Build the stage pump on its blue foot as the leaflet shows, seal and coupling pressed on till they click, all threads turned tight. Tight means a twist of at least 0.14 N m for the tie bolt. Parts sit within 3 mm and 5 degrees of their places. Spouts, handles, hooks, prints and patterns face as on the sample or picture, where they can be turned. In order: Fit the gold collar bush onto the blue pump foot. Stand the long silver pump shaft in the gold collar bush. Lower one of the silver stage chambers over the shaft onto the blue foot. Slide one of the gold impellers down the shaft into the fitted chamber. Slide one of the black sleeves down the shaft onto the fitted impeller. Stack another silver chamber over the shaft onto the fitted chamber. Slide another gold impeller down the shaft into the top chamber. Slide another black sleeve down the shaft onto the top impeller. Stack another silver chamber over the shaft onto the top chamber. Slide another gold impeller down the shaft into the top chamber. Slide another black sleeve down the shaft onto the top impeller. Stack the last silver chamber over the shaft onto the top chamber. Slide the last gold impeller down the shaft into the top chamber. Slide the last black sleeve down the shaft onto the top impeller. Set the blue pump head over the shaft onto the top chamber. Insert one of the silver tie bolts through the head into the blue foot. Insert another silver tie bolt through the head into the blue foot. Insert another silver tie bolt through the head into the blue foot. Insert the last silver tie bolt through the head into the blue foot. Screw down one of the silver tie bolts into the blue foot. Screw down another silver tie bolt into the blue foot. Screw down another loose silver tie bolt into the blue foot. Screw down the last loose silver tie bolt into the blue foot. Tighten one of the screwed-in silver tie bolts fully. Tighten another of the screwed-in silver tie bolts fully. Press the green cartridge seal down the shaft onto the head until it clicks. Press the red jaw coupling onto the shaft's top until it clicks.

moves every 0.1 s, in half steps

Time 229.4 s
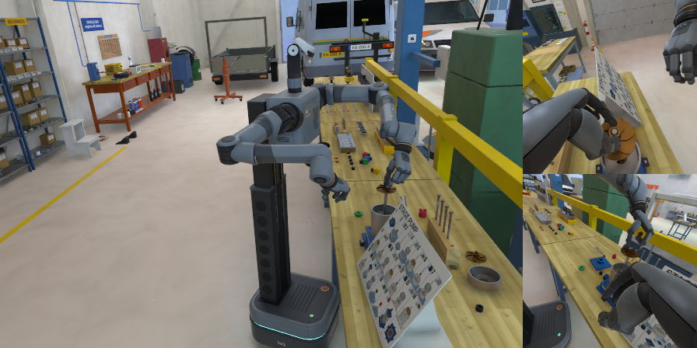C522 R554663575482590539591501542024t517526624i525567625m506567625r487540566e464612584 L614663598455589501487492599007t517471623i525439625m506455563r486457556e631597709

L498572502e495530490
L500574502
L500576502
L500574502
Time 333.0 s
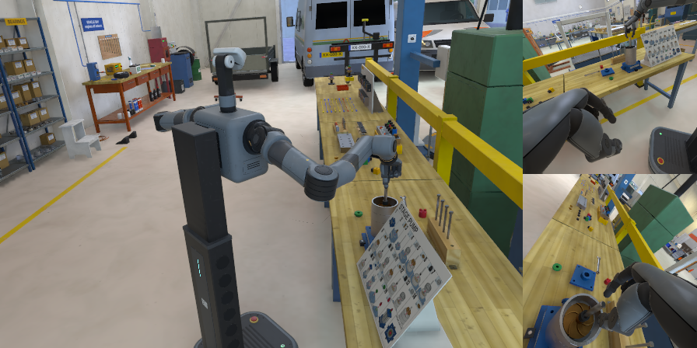C522 R614659597503600502556496583015t517524624i525568625m506544575r487540567e537618512 L460663733491591459402499520015t517476624i525431625m506456575r487460567e374611704

R537430476
R535448477
R526468482
R514484489
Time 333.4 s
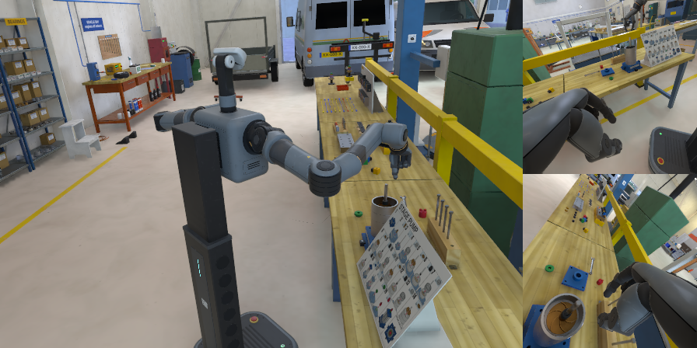C522 R621649593503600503556496583015t517524624i525568625m506544575r487540567e540615513 L460663733491591459402499520015t517476624i525431625m506456575r487460567e374611704

hold
R500500500
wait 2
Rt500496501i501506501m500500504
Rt500485502i502518502m500505522
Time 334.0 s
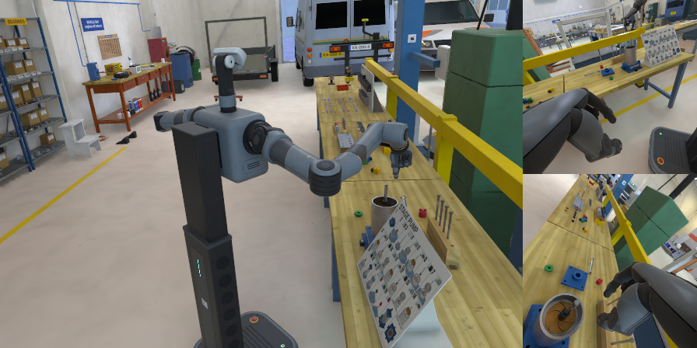C522 R621649592503600502556497583016t517523624i526569625m506544576r487540567e540615513 L460663733491591459402499520015t517476624i525431625m506456575r487460567e374611704

Rt500473500i503530500m500522541
Rt500469498i503530498m500555544
Rt500476496m500553528
Ri501510497m500541509
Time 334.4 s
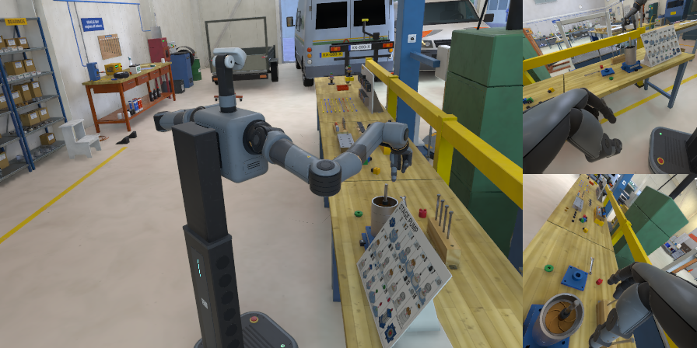C522 R621649592503600502556497583087t516492623i529602625m506588625r487540567e540615513 L460663733491591459402499520015t517476624i525431625m506456575r487460567e374611704

Rm500519500
hold
hold
R503502510500502500500t500511502i499490502m500494500
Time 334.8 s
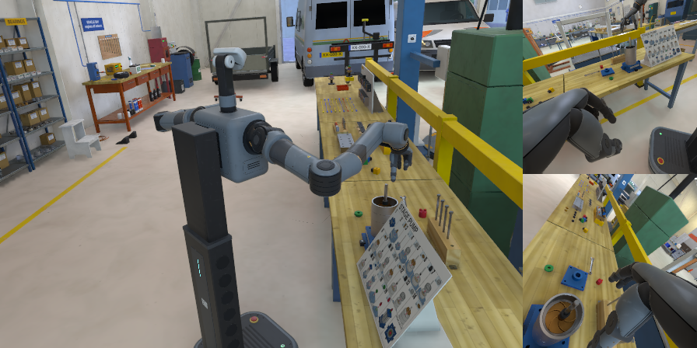C522 R621649592503600502556497583096t516487622i529606623m506607625r487540567e540615513 L460663733491591459402499520015t517476624i525431625m506456575r487460567e374611704

R507502524t500517502i498484502m500488500
R513504546500504500500t500517501i499485501
R519508568500506500500i499490500m500489500
R526510582500508500500t500504500i500497500m500491500
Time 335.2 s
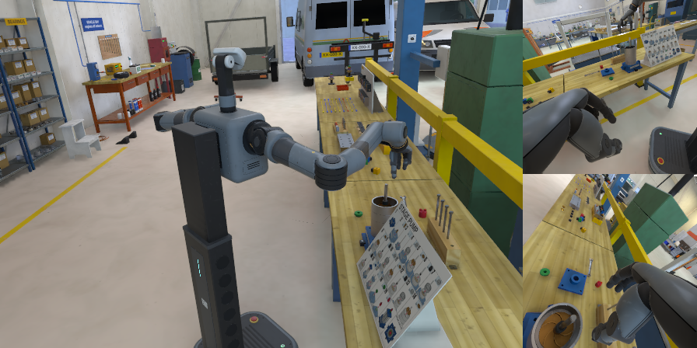C522 R623650601502600502559497581070t517505623i527589625m506594625r487540567e546611517 L460663733491591459402499520015t517476624i525431625m506456575r487460567e374611704

R528512590500508500500i500498500m500496500
R530514594500508500500t500501501i500501500m500501500
R529520592500508500500t500501500i500499500m500498500
R525534585500508500500
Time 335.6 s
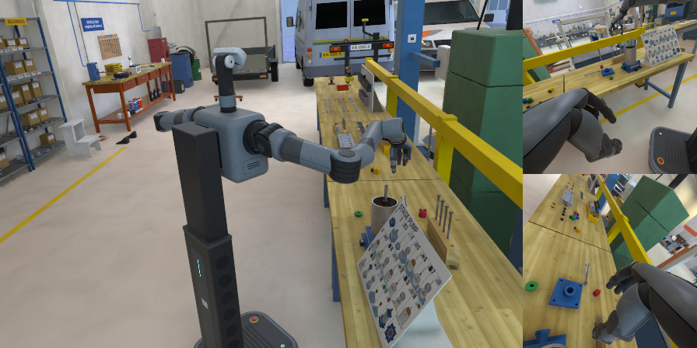C522 R630654621502600501563498577066t517506624i527588625m506591625r487540567e559614530 L460663733491591459402499520015t517476624i525431625m506456575r487460567e374611704

R520552572500508500500
R516570558500508500500
R511584547500510500500t500499500
R510592541500510500500
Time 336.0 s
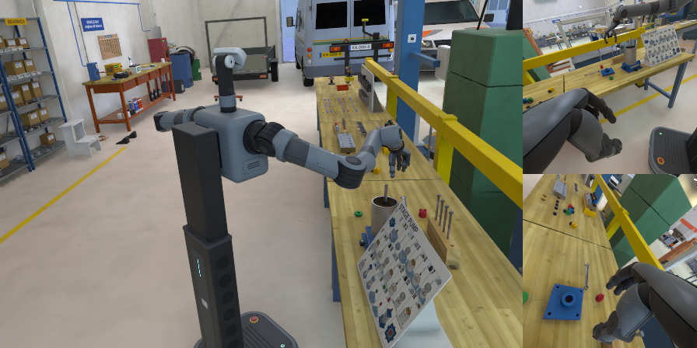C522 R634667634501600500568500573064t517507624i527588625m506587625r487540567e564625543 L460663733491591459402499520015t517476624i525431625m506456575r487460567e374611704

R510596541502508499500
R510596541502508499500
R510598541500508500500
R510596541500508500500
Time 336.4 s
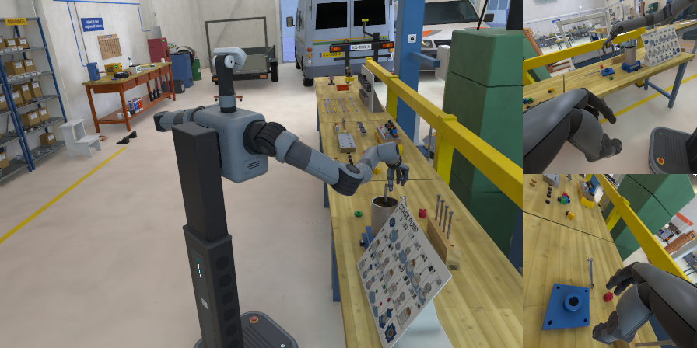C522 R636688642500600500573500569065t517506624i527588625m506587625r487540567e564636554 L460663733491591459402499520015t517476624i525431625m506456575r487460567e374611704

R510594541500508500500
R509586534500508500500
R508574530500506500500
R506554522500504500500
